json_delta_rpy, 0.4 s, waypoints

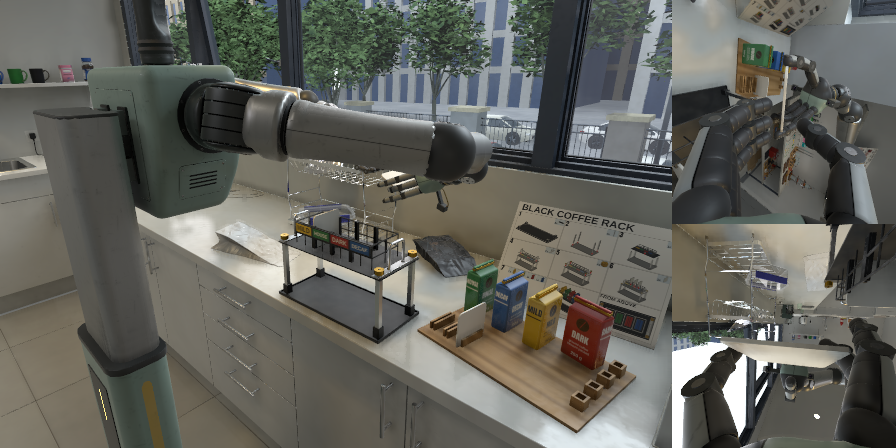R 636 -180 353, 14 92 -35, -99 10 -13, 89, tips 0 -58 145, 23 79 145, 0 49 146, -23 78 145. L 629 -93 408, 3 -86 -51, 1 -51 86, 28, tips 0 24 145, 23 -22 146, 0 -22 147, -23 -22 147. Base. Camera -324 -874 661, 66 67 -34, 71 -71 -2

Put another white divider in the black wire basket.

{"right": {"position": {"x": 0.0, "y": 0.0, "z": -0.4}, "grip": 0.59, "thumb": {"thumb_x": 0.0, "thumb_y": 10.0, "thumb_z": 0.9}, "index": {"index_x": 0.0, "index_y": -0.3, "index_z": 0.2}, "middle": {"middle_x": 0.0, "middle_y": -10.1, "middle_z": 0.4}, "ring": {"ring_x": 0.0, "ring_y": -0.1, "ring_z": 0.1}}, "left": {"position": {"x": 1.4, "y": -46.4, "z": -29.7}, "rotation": {"roll": -2.5, "pitch": -0.3, "yaw": -0.1}, "thumb": {"thumb_x": 0.0, "thumb_y": 0.3, "thumb_z": -0.3}, "index": {"index_x": 0.0, "index_y": -0.3, "index_z": 0.5}, "middle": {"middle_x": 0.0, "middle_y": 0.1, "middle_z": 0.2}, "ring": {"ring_x": 0.0, "ring_y": 0.3, "ring_z": 0.1}}, "base": {"forward": 0.0, "left": -0.1, "turn_left": 0.0}}
